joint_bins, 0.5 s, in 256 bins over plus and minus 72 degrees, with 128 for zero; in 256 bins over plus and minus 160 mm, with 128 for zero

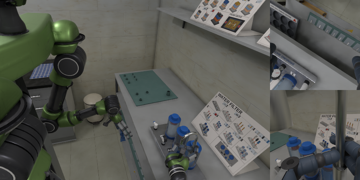R joints -4 11 97 90 -93 20, 592 33 279, 55 83 -4, 83 -55 -2, 0, tips 0 25 120, 12 33 147, -12 34 147. L joints 6 -32 144 -23 -109 -63, 301 255 104, 40 -17 -90, -51 78 -37, 126, tips 0 75 145, 12 -74 147, -12 -74 147. Torso joints 695. Base. Camera 331 -444 883, 4 83 -56, 100 -2 4

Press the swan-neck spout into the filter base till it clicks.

127 129 97 126 127 98 0 128 128 128 128 128 128 128 128 128 128 128 128 128 128 128 255 128 128 128 128 128 128 128 128 128 128 128 128 128
